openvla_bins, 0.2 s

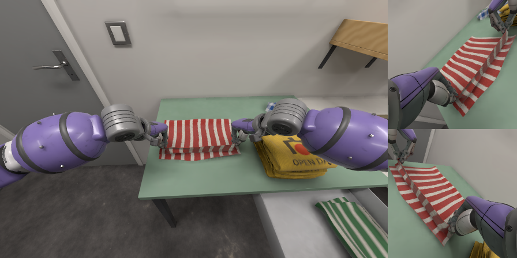R 167 54 509, 1 73 69, -42 -62 66, 0, tips 14 46 123, 22 50 126, 6 51 127, -12 47 122. L -121 65 498, -1 73 68, -32 65 -69, 0, tips 14 -49 123, 22 -53 126, 2 -48 126, -12 -47 122. Base. Head 0 45. Camera 1250, 0 -71 -71

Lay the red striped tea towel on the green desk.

128 142 134 127 128 128 0 128 128 128 128 128 128 128 128 128 128 128 128 128 143 134 127 127 128 0 128 128 128 128 128 128 128 128 128 128 128 128 128 128 128 128 128
